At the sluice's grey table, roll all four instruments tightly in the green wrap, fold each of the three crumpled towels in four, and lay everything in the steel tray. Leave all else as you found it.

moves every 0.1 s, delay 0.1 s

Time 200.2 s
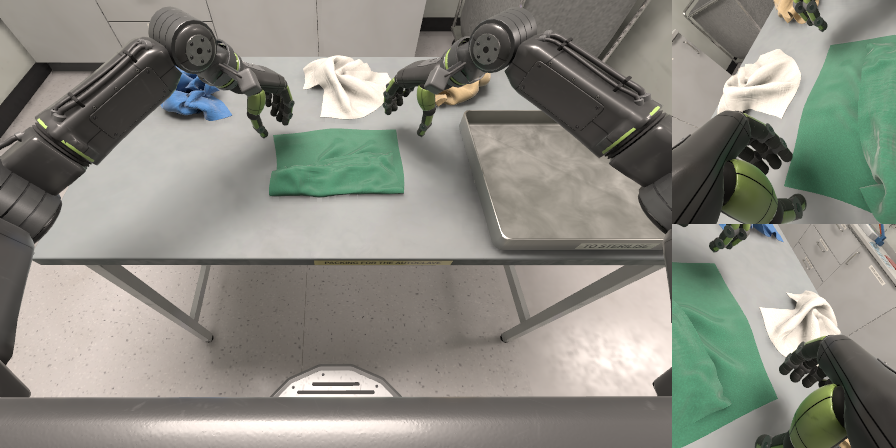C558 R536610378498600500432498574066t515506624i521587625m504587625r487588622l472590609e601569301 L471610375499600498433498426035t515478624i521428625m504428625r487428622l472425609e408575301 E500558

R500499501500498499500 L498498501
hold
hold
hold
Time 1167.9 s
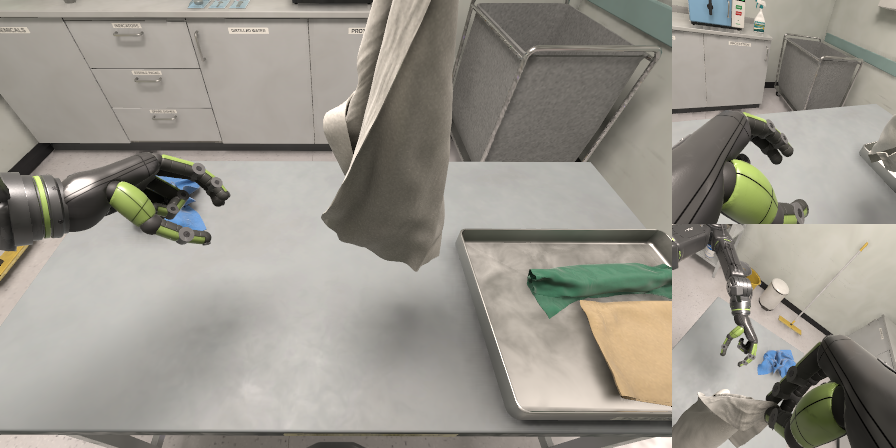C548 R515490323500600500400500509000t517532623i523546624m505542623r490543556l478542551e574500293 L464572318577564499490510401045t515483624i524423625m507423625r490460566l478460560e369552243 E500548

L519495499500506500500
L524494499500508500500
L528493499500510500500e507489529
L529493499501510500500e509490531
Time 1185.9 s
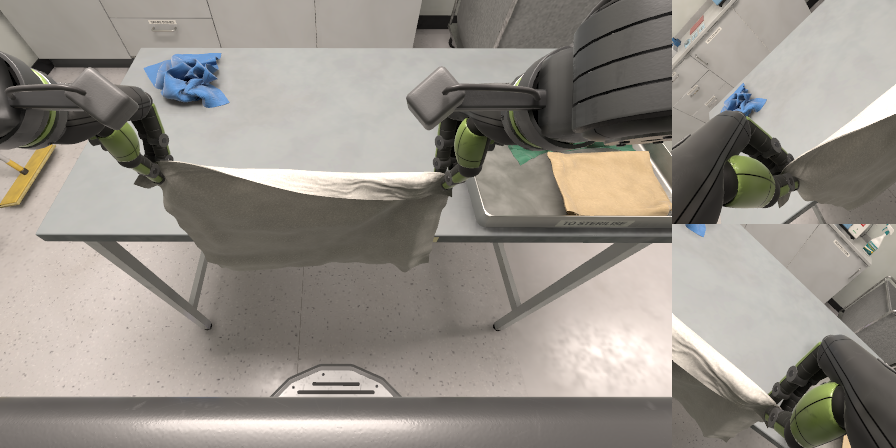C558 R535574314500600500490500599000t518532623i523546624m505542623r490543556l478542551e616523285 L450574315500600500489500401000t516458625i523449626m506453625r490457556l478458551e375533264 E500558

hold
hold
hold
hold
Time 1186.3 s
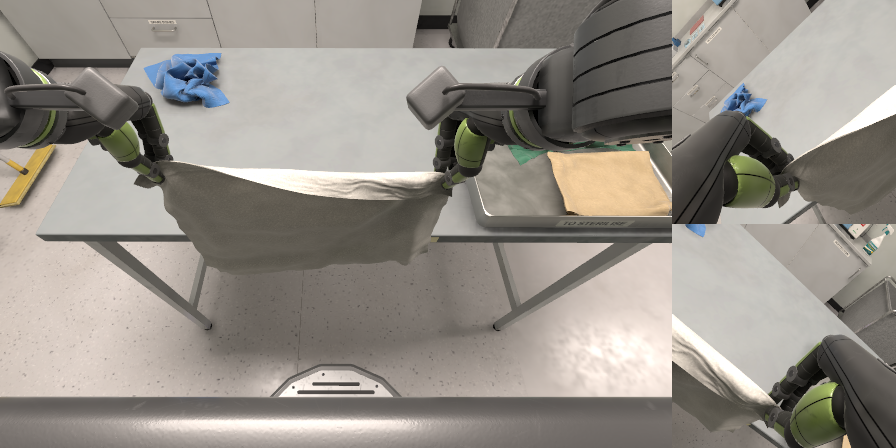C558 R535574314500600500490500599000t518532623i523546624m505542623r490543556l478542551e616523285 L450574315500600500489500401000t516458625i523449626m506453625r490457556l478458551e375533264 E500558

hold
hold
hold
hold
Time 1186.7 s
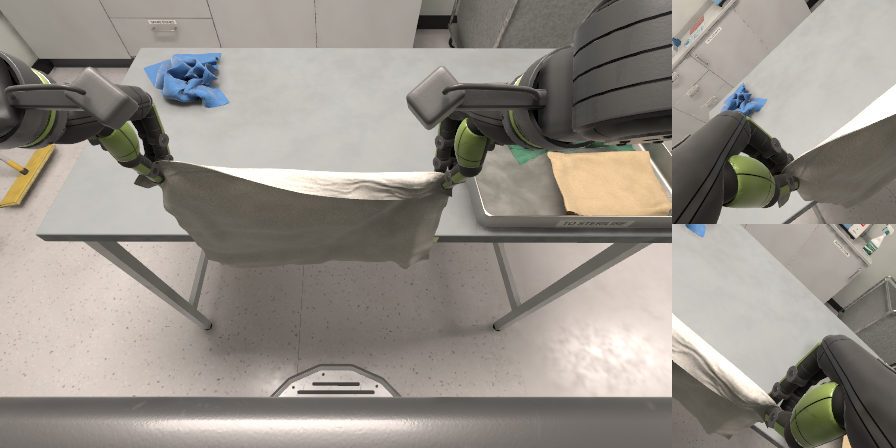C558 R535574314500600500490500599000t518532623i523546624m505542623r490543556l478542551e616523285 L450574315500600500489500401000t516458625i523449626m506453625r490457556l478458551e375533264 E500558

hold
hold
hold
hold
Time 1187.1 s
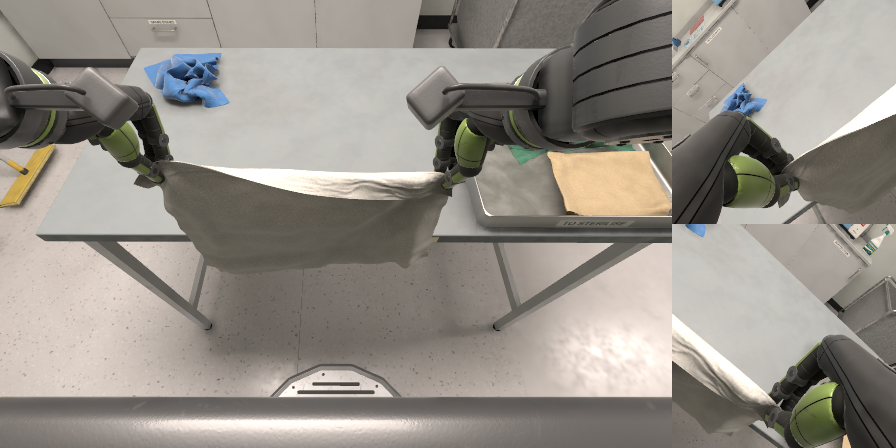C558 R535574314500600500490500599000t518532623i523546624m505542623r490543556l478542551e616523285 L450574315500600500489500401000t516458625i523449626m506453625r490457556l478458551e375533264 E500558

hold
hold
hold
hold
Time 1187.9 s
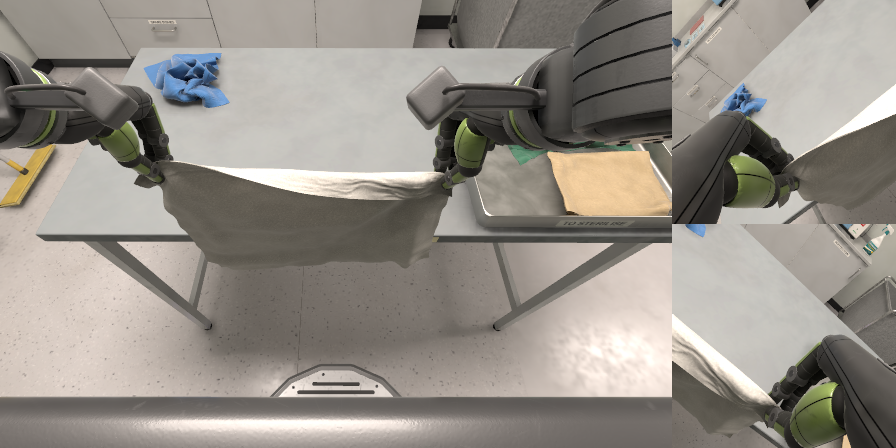C558 R535574314500600500490500599000t518532623i523546624m505542623r490543556l478542551e616523285 L450574315500600500489500401000t516458625i523449626m506453625r490457556l478458551e375533264 E500558

hold
hold
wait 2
R501500500 L501499500
R501500503 L501500502e501496500
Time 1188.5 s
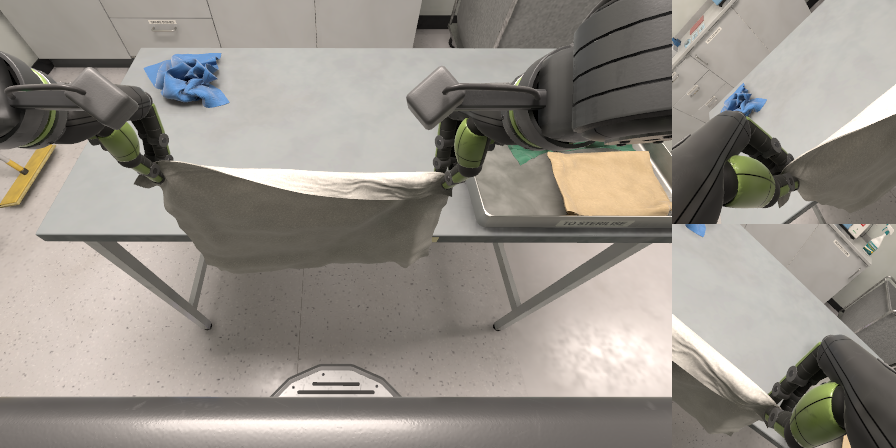C558 R535574314500600500490500599000t518532623i523546624m505542623r490543556l478542551e616523285 L450574315500600500489500401000t516458625i523449626m506453625r490457556l478458551e375533264 E500558

R501500507 L501500506
R500500512 L500500512
R500501518 L500501518
R501501523 L500502523
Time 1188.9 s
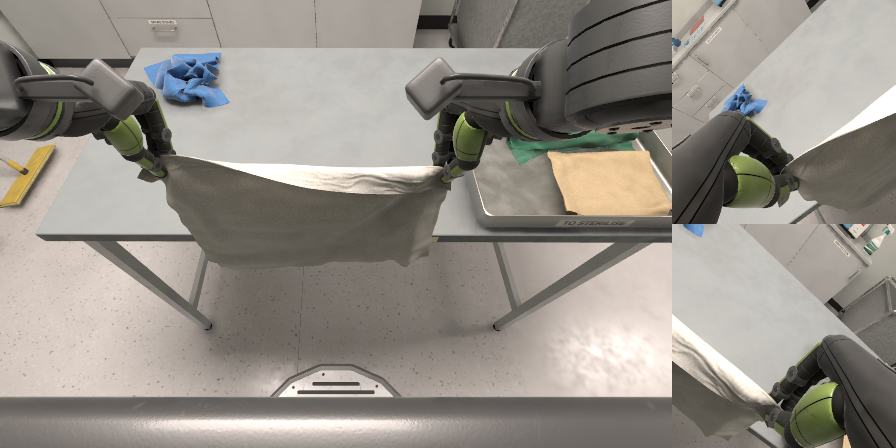C558 R535574317499600500490500599000t518532623i523546624m505542623r490543556l478542551e616524286 L450574318500600500489500401000t516458625i523449626m506453625r490457556l478458551e376532266 E500558

R501502526e497502504 L501502526
R501502528 L501502527
R501502528 L501502527
R501502527 L500502527
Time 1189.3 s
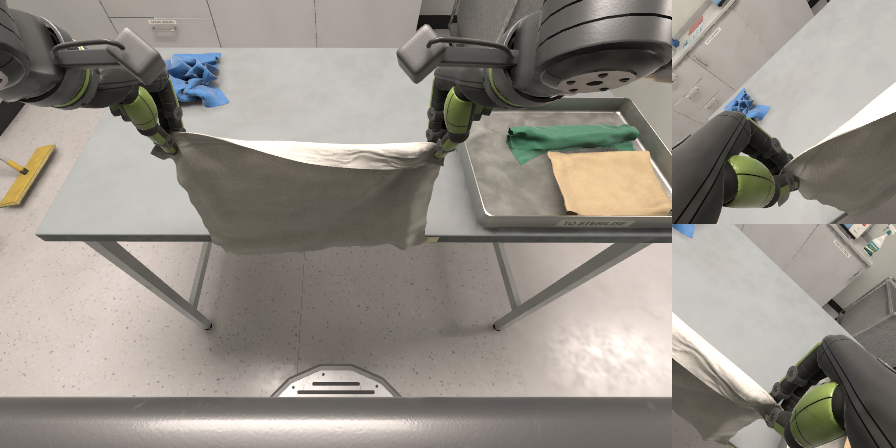C558 R535575326500600500489500599000t518532623i523546624m505542623r490543556l478542551e615526288 L450575328500600500489500401000t516458625i523449626m506453625r490457556l478458551e378531271 E500558

R500502527 L500503527
R501503526 L501503527e508497513
R501504527 L501503527e509495513
R501504527 L501503527
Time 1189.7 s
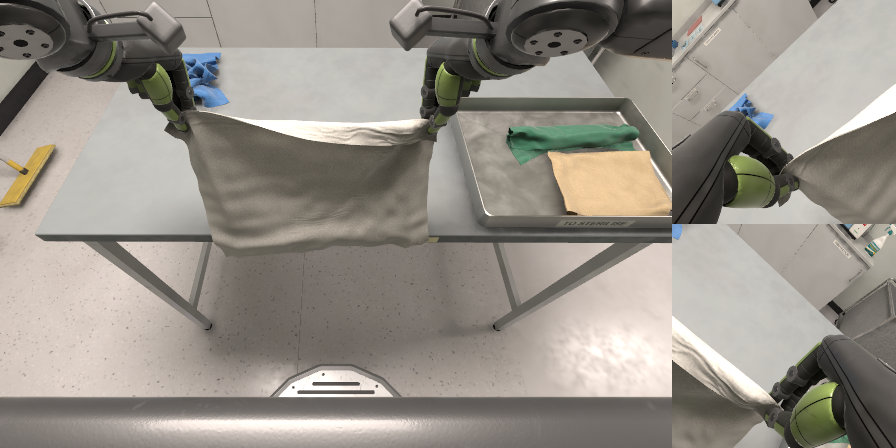C558 R535577339500600499489501599000t518532623i523546624m505542623r490543556l478542551e612528291 L450577340500600499489499401000t516458625i523449626m506453625r490457556l478458551e382531277 E500558

R500504527 L500505527
R501505527 L500505527
R501506526e490502509 L500506526
R501507526 L501506526
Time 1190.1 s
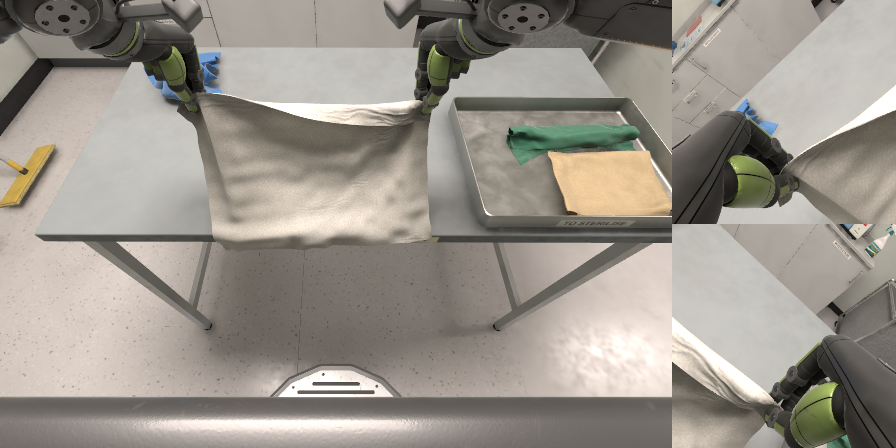C558 R535579353500600499489501599000t518532623i523546624m505542623r490543556l478542551e609530295 L450579354500600499489499401000t516458625i523449626m506453625r490457556l478458551e386530283 E500558

R500507526501501500500 L501507526
R501508526 L501508526
R501508525 L500509525
R501510525 L501509525e513502514
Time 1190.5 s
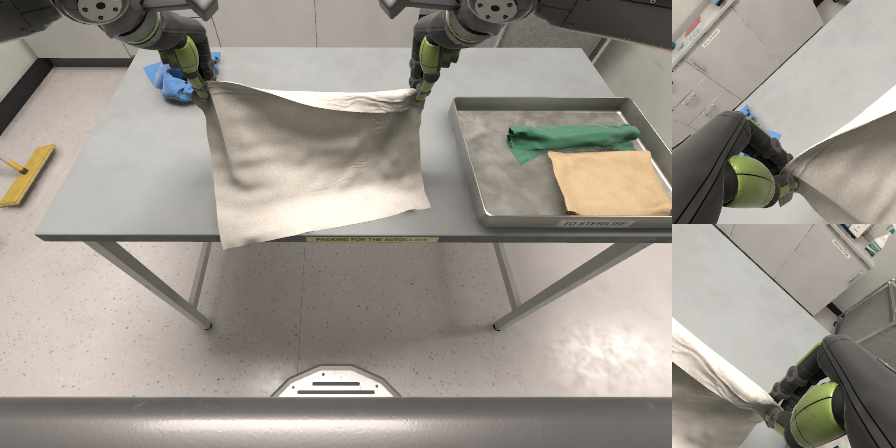C558 R536583365500600500490500600000t518532623i523546624m505542623r490543556l478542551e604532299 L450583366500600499489499401000t516458625i523449626m506453625r490457556l478458551e391532290 E500558

R501511525 L501510525
R500511524 L500511524
R500510523e486505510 L500512523
R500510520 L500510520
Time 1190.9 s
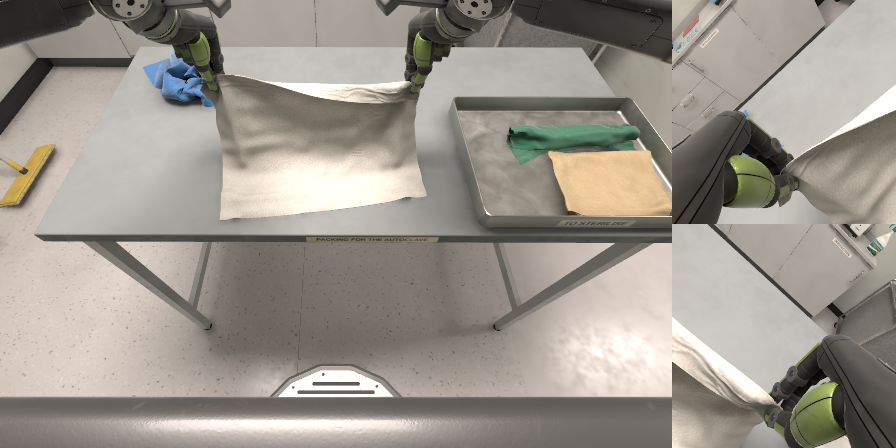C558 R536588376500600500490500599000t518532623i523546624m505542623r490543556l478542551e599536303 L450588377500600499489499401000t516458625i523449626m506453625r490457556l478458551e396534296 E500558

R501508517 L500508517
R501506512 L501505512
R500503507 L501503507
hold
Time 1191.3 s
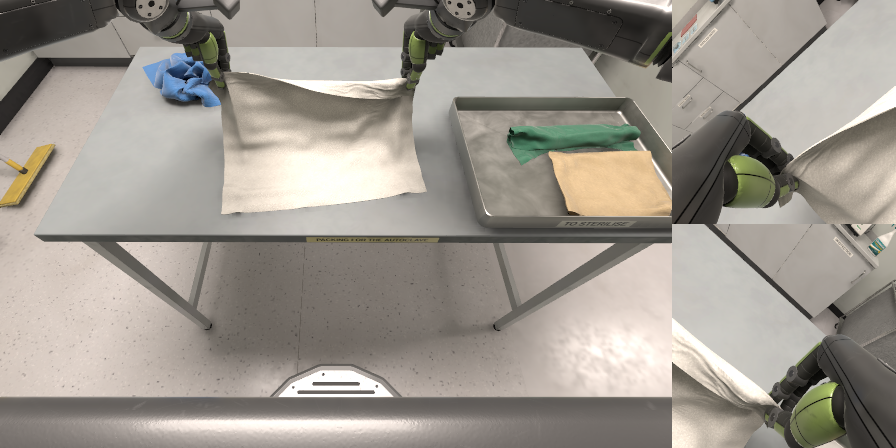C558 R536592384500600500490500599000t518532623i523546624m505542623r490543556l478542551e595538306 L450592385500600500489499401000t516458625i523449626m506453625r490457556l478458551e401536300 E500558

hold
R501499499
hold
hold
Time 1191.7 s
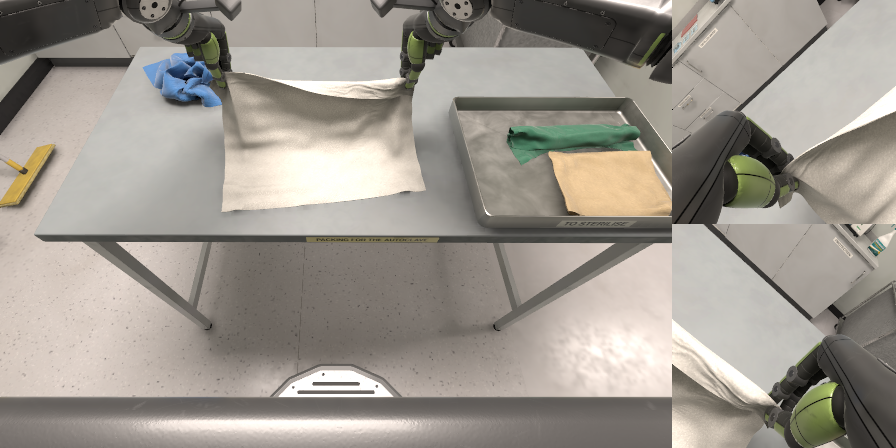C558 R536593385500600500490500599000t518532623i523546624m505542623r490543556l478542551e595538307 L450593386500600500489500401000t516458625i523449626m506453625r490457556l478458551e401537300 E500558

R500501500500499500500 L500500498
R500503501 L500502495500498500500
R500508503500498500500 L501504492500496500500
R501512505500497500500 L501506488500496500500
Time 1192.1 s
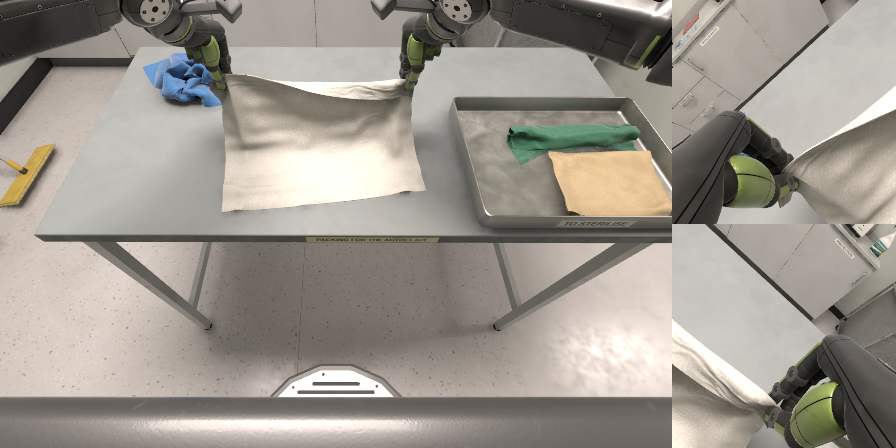C558 R536594385500600500489500599000t518532623i523546624m505542623r490543556l478542551e594539307 L450594385500600500491500400000t516458625i523449626m506453625r490457556l478458551e401537300 E500558

R500514504500497500500 L500508485500495500500
R500514503500497500500 L500509483500495500500e494499495
R500513499499497500500 L501508481500497500500
R501511494498498500500 L501506479500498500500
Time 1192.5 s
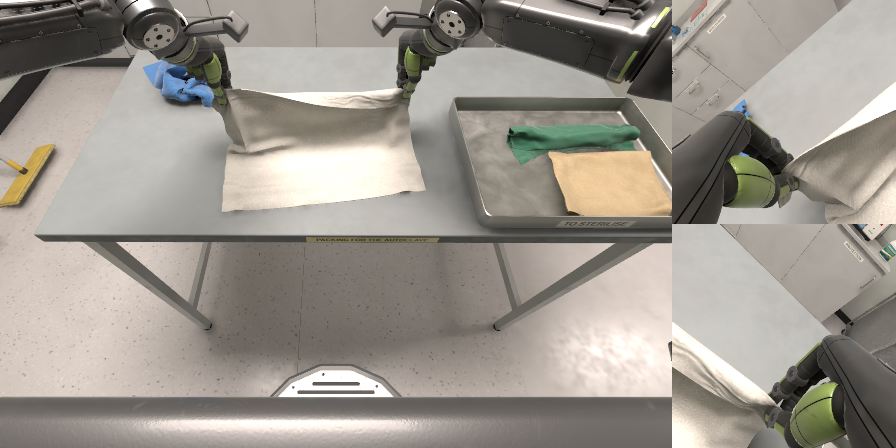C558 R536601387500600499484501599000t518532623i523546624m505542623r490543556l478542551e593543308 L450598379500600500498500400000t516458625i523449626m506453625r490457556l478458551e398537298 E500558

R502510491497500500500 L501507477
R501509489496500500500 L502507478
R501509487496500500500 L502507479499500500500
R501509486495500500500 L502508479498500500500
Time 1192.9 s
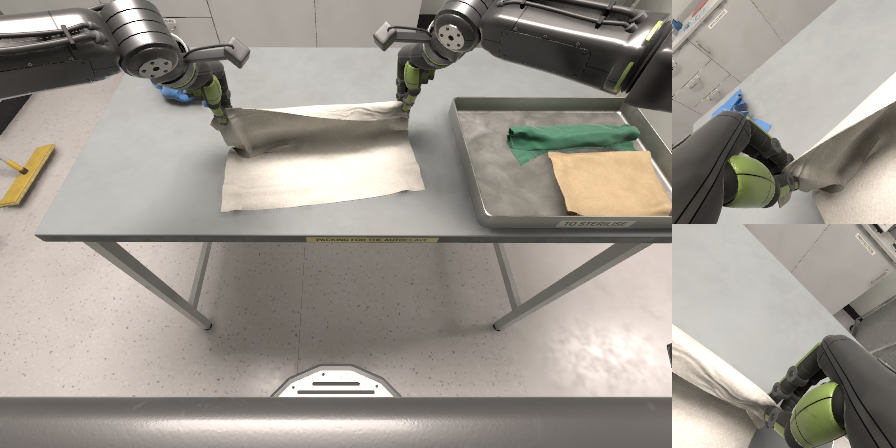C558 R536606384500600494483506598000t518532623i523546624m505542623r490543556l478542551e594545308 L451601370500600500500500400000t516458625i523449626m506453625r490457556l478458551e394538295 E500558

R501508486494500500500e500499500 L502509479497500500500
R501508486494500500500 L502510480e496500496
R502508486494500500500 L502511481498500500500
R502508485494500500500 L503511481497500500500
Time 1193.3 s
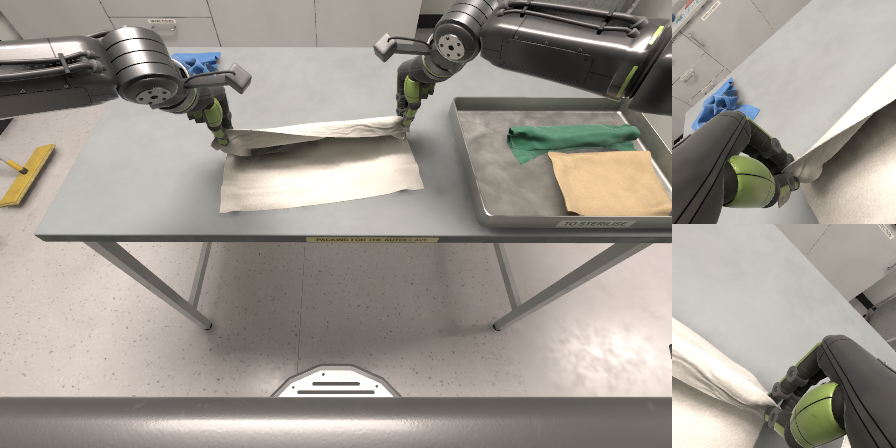C558 R536610378500599486483514598000t518532623i523546624m505542623r490543556l478542551e595545307 L451606361500600497500497400000t516458625i523449626m506453625r490457556l478458551e392539292 E500558

R501509485494500500500 L502513482496500501500
R501509486493500500500 L501514484497500501500
R501510486493500500500 L501516485496500500500
R501510487493500500500 L502516486496500500500
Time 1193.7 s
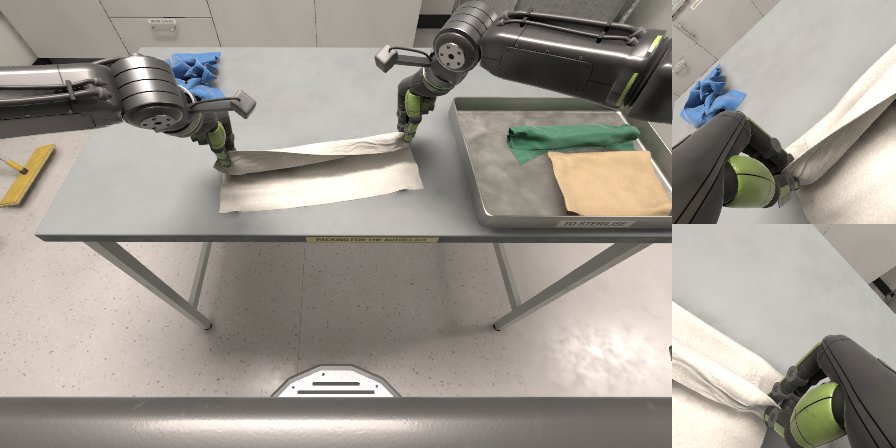C558 R537614371500597476483524596000t518532623i523546624m505542623r490543556l478542551e596547307 L452612354500600492500492400000t516458625i523449626m506453625r490457556l478458551e390541292 E500558

R501510489493500500500 L502515489497500500500
R502509491494500500500 L502513491497500500500
R501507493496500500500 L501509494497500500500
R501504496498500500500 L500505496
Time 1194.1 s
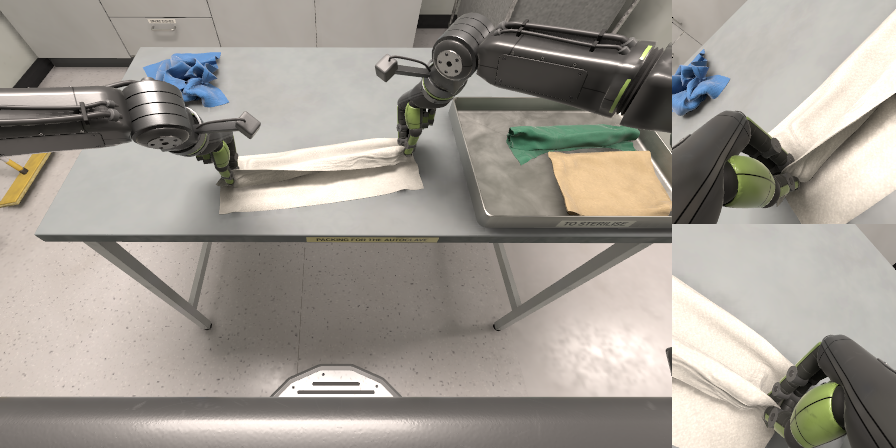C558 R537619367500594467483533593000t518532623i523546624m505543623r490543556l478542551e596549307 L453619349500599487500487401000t516458625i523449626m506453625r490457556l478458551e390544292 E500558

L500502498
hold
R500499499
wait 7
L501499498502500500500
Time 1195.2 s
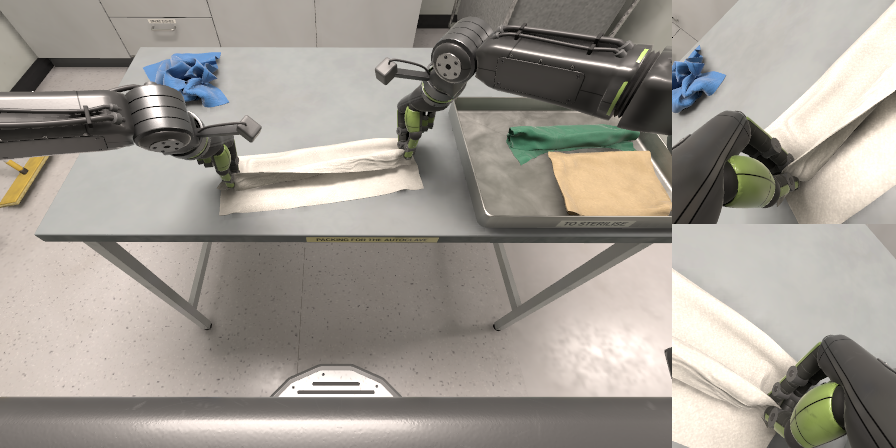C558 R537620366500594466483534593000t518532623i523546624m505543623r490543556l478542551e596550307 L453620349500599486500486401000t516458625i523449626m506453625r490457556l478458551e390545292 E500558

R500499498 L501499497504500500500
R500499497499500500500 L500500495508500500500
R501498497498500500500 L499500493512500500500
R500498497 L499500492515500500500e492508491
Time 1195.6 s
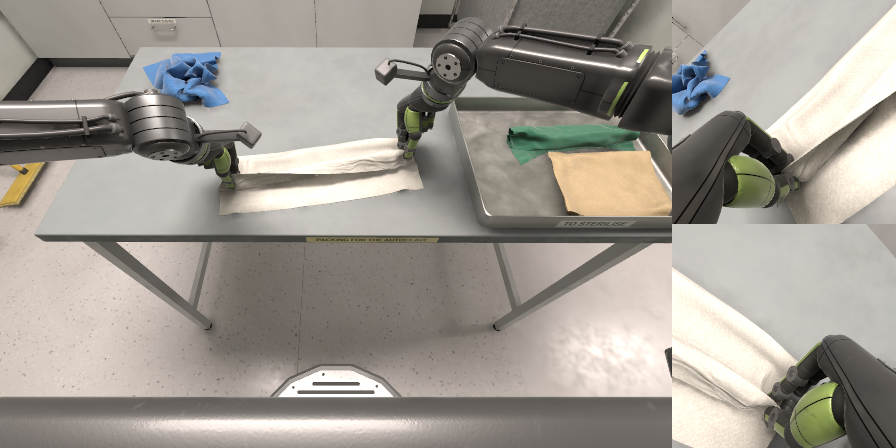C558 R537620366500594465483534592000t518532623i523546624m505543623r490543556l478542551e596550307 L453620348500600492500492400000t516458625i523449626m506453625r490457556l478458551e389546291 E500558

R500499497499500500500 L500501492516500500500e492510492
R500499496498500500500e499500502 L500501491517500500500e493514491
R501499496498500500500e499499501 L501501491518500500500e494516492
R501499496498500500500 L501502491518500500500
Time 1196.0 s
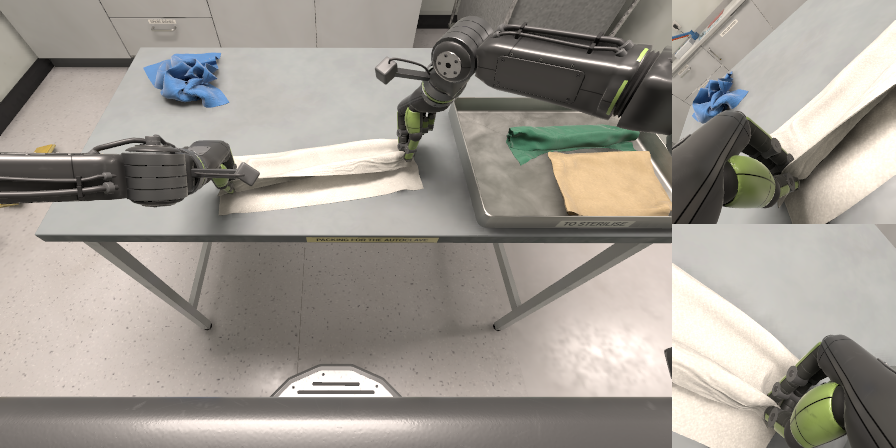C558 R537619365500593463483537591000t518532623i523546624m505543623r490543556l478542551e596550307 L452621346500599516500516401000t516458625i523449626m506453625r490457556l478458551e385550287 E500558

R501499496498500500500 L501502492518500500500
R500500496 L500502493516500500500
R500499497499500500500 L500501494514501500500
R500499498 L500500495510501500500
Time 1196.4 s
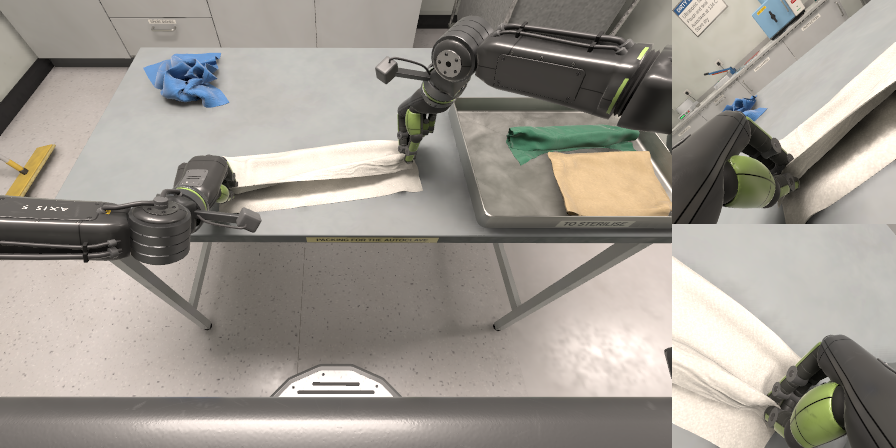C558 R537620363500592460483539590000t518532623i523546624m505543623r490543556l478542551e596549307 L453622344500591540500540409000t516458625i523449626m506454625r490457556l478458551e384558284 E500558

R500499498499500500500 L501500496506500500500
hold
hold
hold
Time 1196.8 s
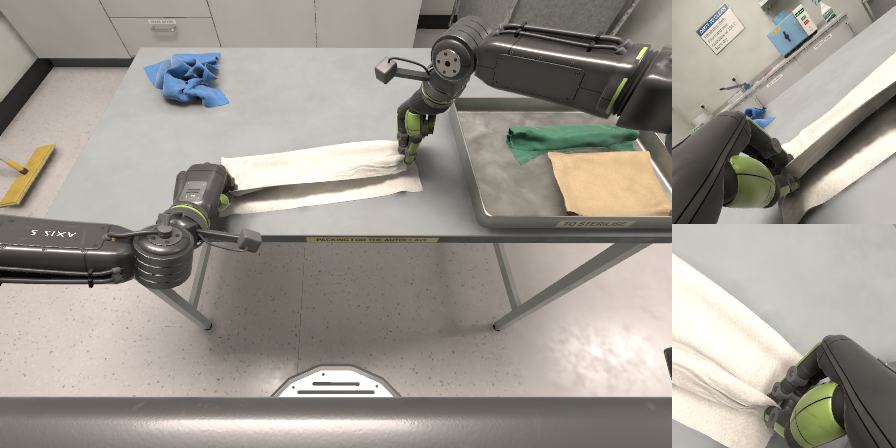C558 R537620363500591459483540590000t518533623i523546624m505543623r490543556l478542551e596549307 L453622343500587549500549413000t516458625i523449626m506454625r490457556l478458551e384562282 E500558

hold
hold
L500499500
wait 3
Rt500522492i497491496m499494496r500500501l500500501 Lt502474488i498511495m499510494
Rt498510497i501506501m501508500r500499502l500500503 Lt501492495i500497499m500496499r500502503l500501501
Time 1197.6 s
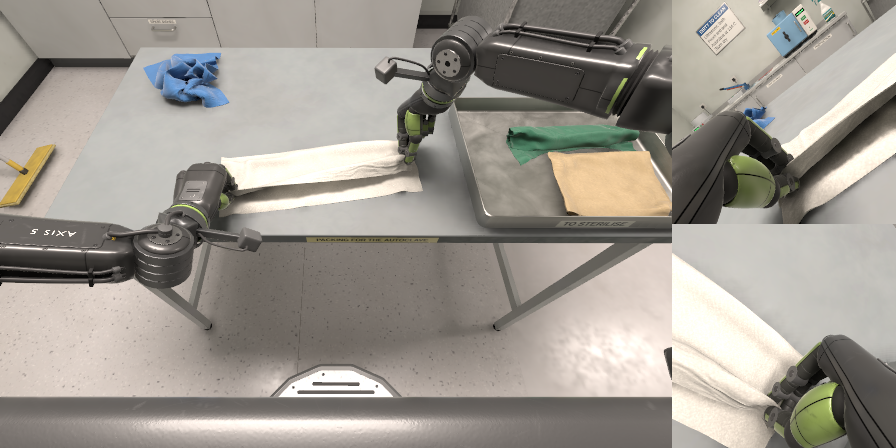C558 R537620363500591459483540590000t518533623i523546624m505543623r490543556l478542551e596549307 L453622343500587549500549413000t516458625i523449626m506454624r490457556l478458551e384562282 E500558

R500499499t497495501i501518502m501518502r500499505l501498506 L500499499t499512499i501485501m501481501r500502507l501502506
Rt496489502i501522502m500522502r500498505l501498507 Lt498520499i500482500m500476501r500502506l500502505
Rt497485502i500521500m499524502r500499504 Lt496524500i500481499m500475501
Rt499491501i500513499m499514501l501499503 Lt499513500i500490499m500488500r500500502l500500502
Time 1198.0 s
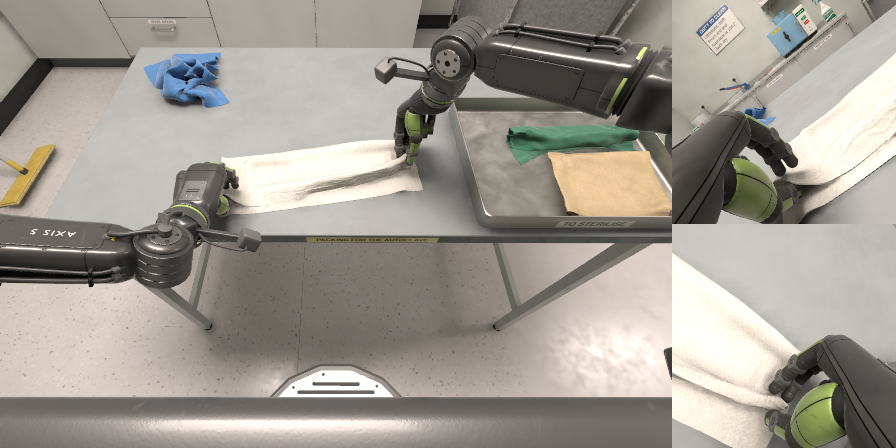C558 R537620363500591459483540590021t515527624i524564627m507562625r490541561l479540557e596550307 L452622343500587550500550413019t516469624i524435626m506434625r490460562l478461556e384562282 E500558

Rt500497500i499505499m500506500r500500502l500500501 Lt499511501i500496500m500497500r500500502
Rr500500502l500500501 Lt500509502r500500502l501500502
Rr500500502l500500501 Lt500510502r500500502
Rr500500502 Lt500510502i500501500r500500502l500500502
R500498499 L500501498t499511501
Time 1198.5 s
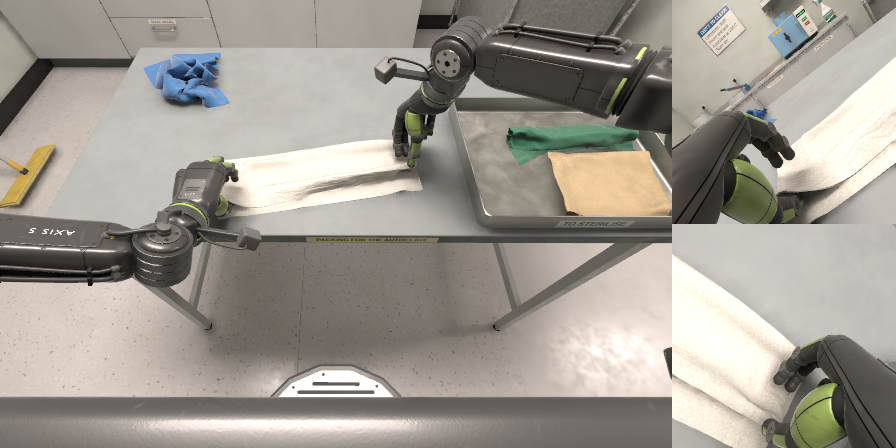C558 R537620363500591459483540590035t515521625i523572625m506572625r490541564l478539560e595550307 L452621343500587550500550413032t515475623i524428625m506428625r490460565l479461558e383562282 E500558

R501497499501500501500r500499501 Lt499511501l500500501
R501496499501499501500r500499501 L499500497499501501500t499511501
R501495500502499500500 L499498496498501501500
R501494500502499500500 L498496497498501501500
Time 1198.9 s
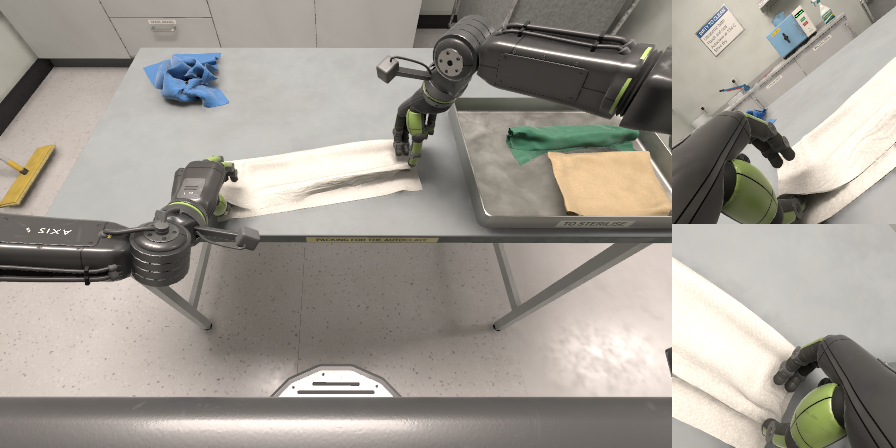C558 R537619363500592460482539590035t515521625i523572625m506572625r490540566l479539560e596549307 L452621343500587549499549413036t515479624i524428625m506428625r490460566l478461560e383561282 E500558

R501492500503498501500 L498495497498502501500t500507501
R502490500503497501500 L498492497497502501500t500504501
R503489499504497501500 L498489496496503501500t500498500e495486495
R503487499505497501500 L496486495495503502500t500493499
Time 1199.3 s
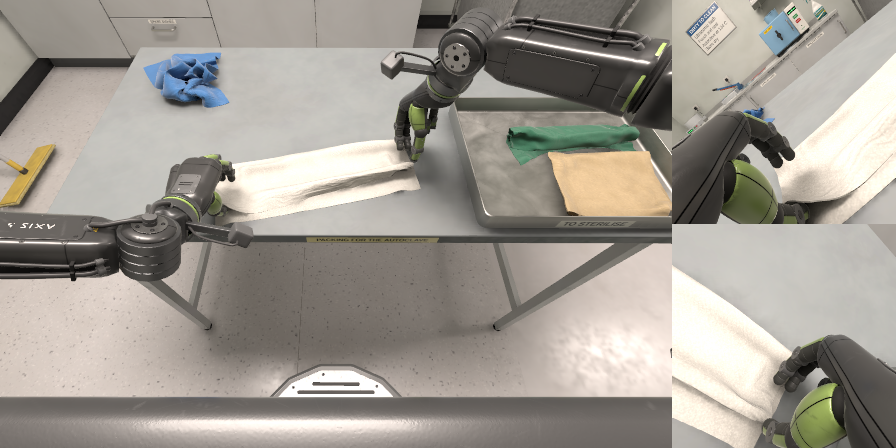C558 R538616363500593464479535591035t515521625i523572625m506572625r490540566l479539560e598548306 L451618342500589545496545411043t515487625i524428625m506428625r490460566l478461560e382559280 E500558

R503485500506496502500 L496484495494504502500t500492499
R504482501507495502500 L495481494493505502500
R505479501508494501500 L494478494492506503500
R505477500509494501500 L494477493492506503500
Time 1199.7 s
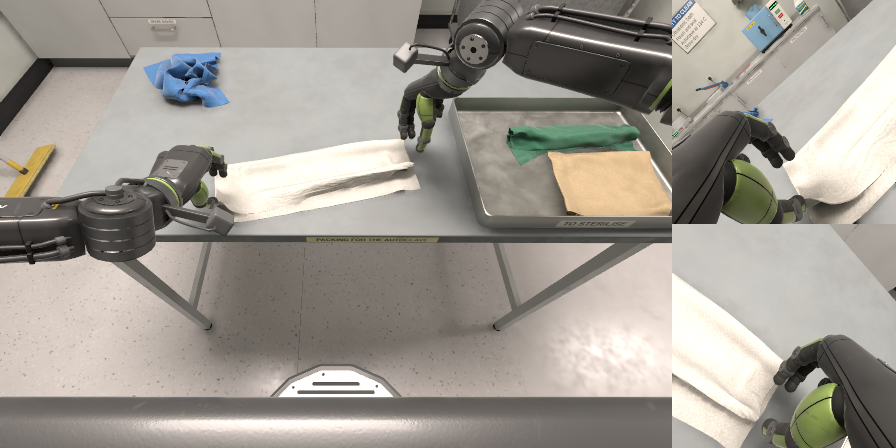C558 R539609364500596473472526593035t515521625i523572625m506572625r490540566l479539560e602546303 L449611339500593536489536407036t515479624i524428625m506428625r490460566l478461560e378552275 E500558

R505476500509494502500e511489491 L494476492491506502500
R504481501507495501500e508492493 L495481494493505501500
R502491500 L498490497
hold
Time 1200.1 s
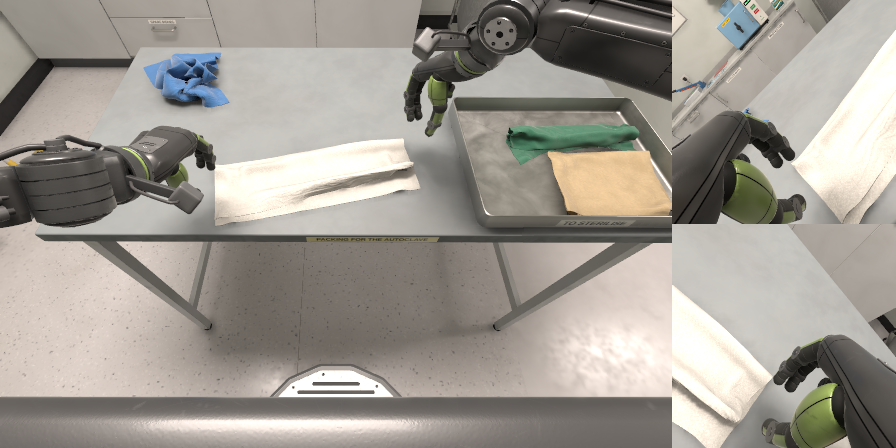C558 R541600366500599485464514592035t515521625i523572625m506572625r490540566l479539560e607542300 L447603337500597526480526405035t515478624i524428625m506428625r490460566l478461560e375545268 E500558

hold
hold
hold
hold
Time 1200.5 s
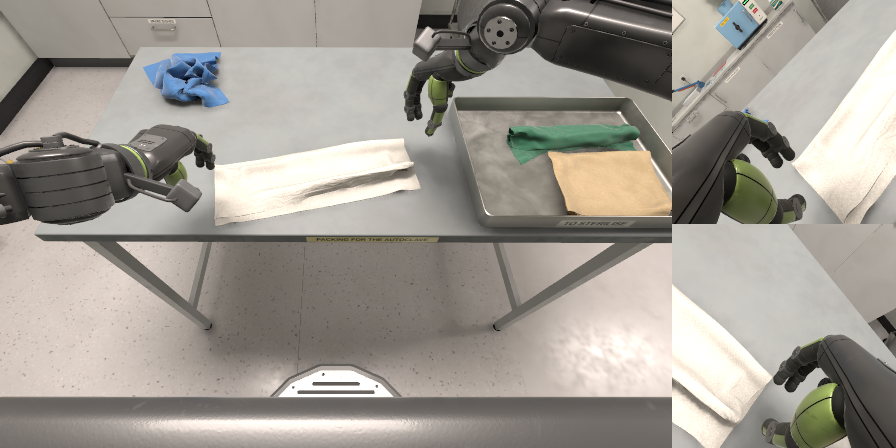C558 R541601365500599484464515592035t515521625i523572625m506572625r490540566l479539560e607542299 L447603337500597526480526405035t515478624i524428625m506428625r490460566l478461560e374545267 E500558

R501498499 L501499498
L501499498
hold
hold
R502499499501500502500t500505500i500495500m500495500 L504499500499500499500t500502500i500497500m500498500
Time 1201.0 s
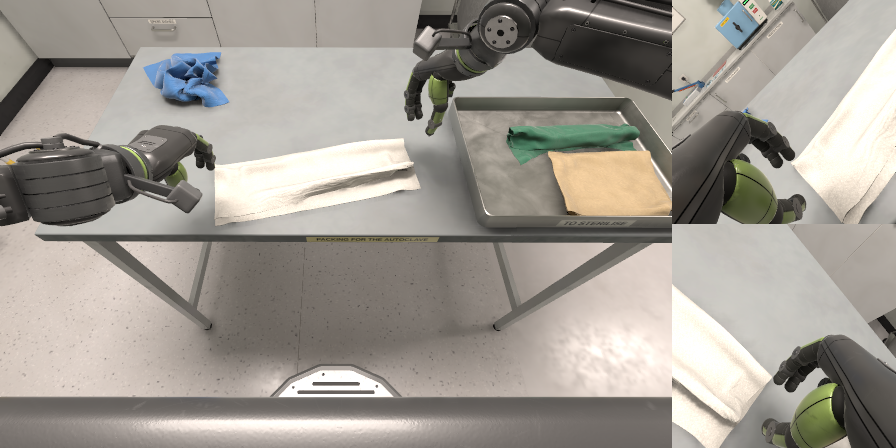C558 R541600365500599484464515592035t515521625i523572625m506572625r490540566l479539560e607542299 L447603336500597526480526405035t515478624i524428625m506428625r490460566l478461560e374545267 E500558

R503498499501501503500 L509499502498499498500
R506497499502502506500t500502500i500499500m500499500 L518498505496498497500i500498500
R507496499503502508500t501508498i500497499m500498499r500500499l500500499 L525498507495497495500e516490530
R510496499503503510500t500501500i500499500m500499500r500501500l501500500 L531498509493496494500
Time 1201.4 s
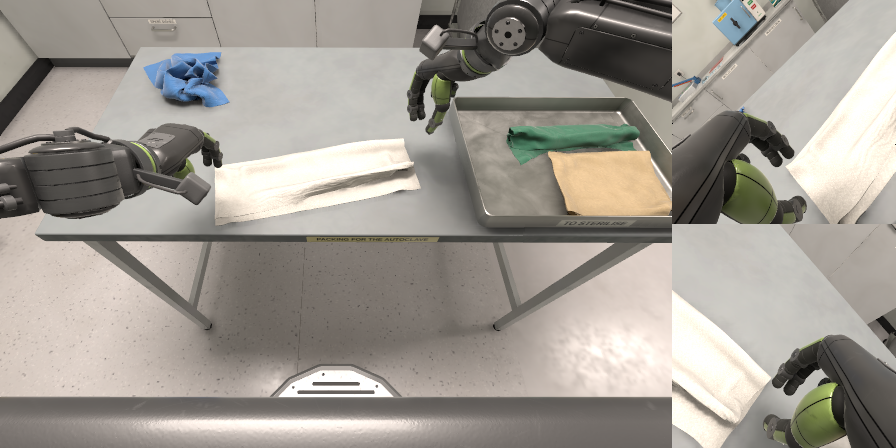C558 R542600366495599486465512593027t515526625i523568626m506568625r490540566l479539560e610543297 L451603338503597523483523404039t515480624i524426625m506426625r490460566l478461560e377544272 E500558

R511495499503504511500 L534498510493496493500
R512495499504504512500r500500501 L536499510492496492500
R511494499504504512500 L536499510492496492500
R511495499503504512500 L536498511493495492500e526497529
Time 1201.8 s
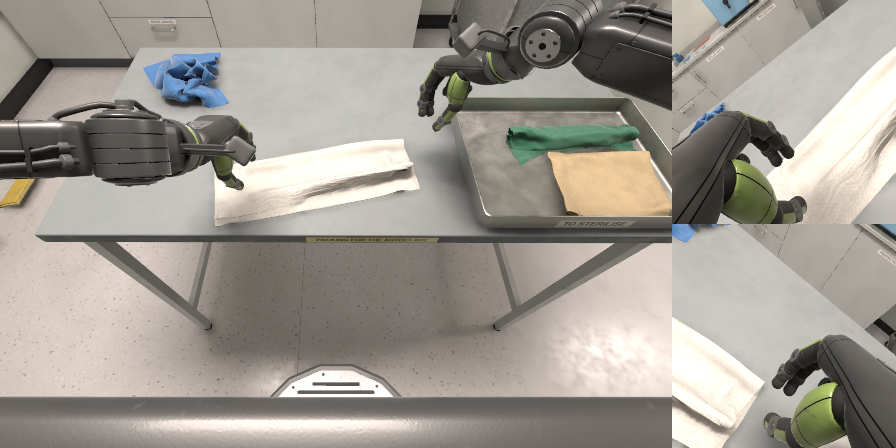C558 R545598366479597492469501595025t515527625i523567625m506567625r490541566l479539560e616547291 L465603342512599512491513401039t515480624i524426625m506426625r490460566l478461560e386541287 E500558

R510495499503504512500 L535499510493495492500e526497526
R509497499502503512500 L534500510494496492500e526500523
R508497499501502511500 L534502509495496492500e525503521
R507498500499502511500 L532504508497495493500
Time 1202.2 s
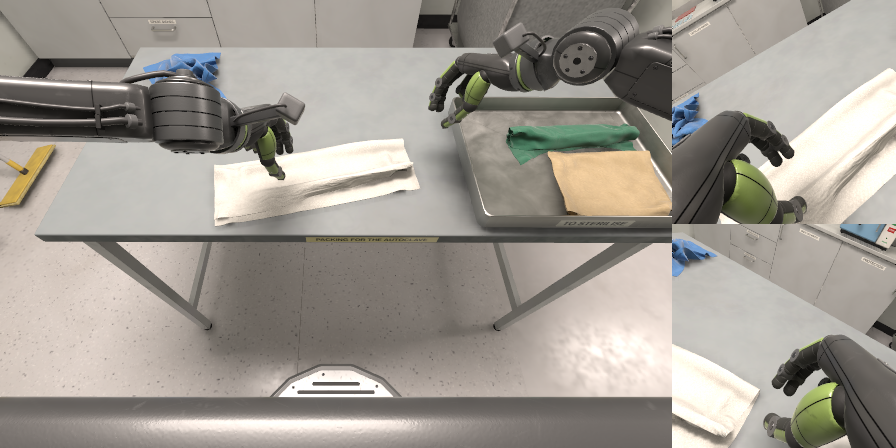C558 R549597366461592497475493597025t515527625i523567626m506567625r490540566l479539560e622550284 L481603346523597503498503400039t515480624i524426625m506426625r490460566l478461560e397540299 E500558

R505498500497501510500 L530506508499494493500
R504499500496500510500 L529508507500494494500
R504500500495500510500 L529508507501495494500
R504500500495501510500 L529508506501495494500
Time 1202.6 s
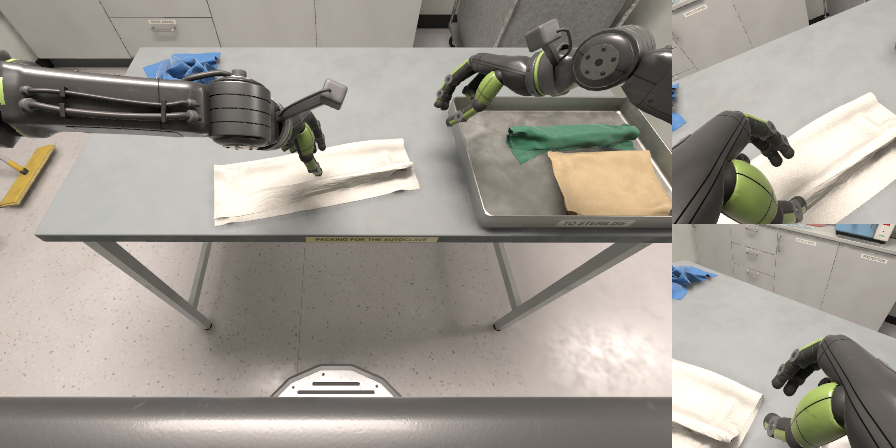C558 R551596366449586495478492597025t515527625i523567626m506567625r490540566l479539560e624553281 L494605350532595502506500400039t515480624i524426625m506426625r490460566l478461560e408544306 E500558

R504500500495500510500 L529508506501495494500e525513513
R504500500495500509500e499504501 L529508506501494494500e526512511
R503500500496500509500e499507501 L528508506501495494500e527513509
R503499500497500508500 L524509505501496495500e522515507
